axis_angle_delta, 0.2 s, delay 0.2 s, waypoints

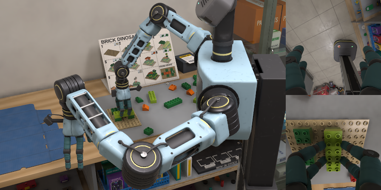R 445 -386 56, 1 2 -100, -38 93 1, 25, tips 18 -21 129, 19 21 130, -19 20 130, -19 -21 130. L 487 231 297, 0 0 -100, 0 -100 0, 112, tips 19 66 131, 19 -66 131, -19 -66 131, -19 66 131. Base. Camera 184 1136 1012, 9 -87 -49, -100 -9 -4

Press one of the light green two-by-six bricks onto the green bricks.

right position: 0.0 -0.1 0.0; rotation: 0.92 0.39 -0.05 0.9; gripper: 3.6; thumb: 0.0 -0.5 0.0; index: 0.0 0.5 0.0; middle: 0.0 0.5 0.0; ring: 0.0 -0.5 0.0
left position: 0.3 -0.2 0.0; rotation: 0.89 0.44 0.13 0.1
base: 0.0 0.0 0.0
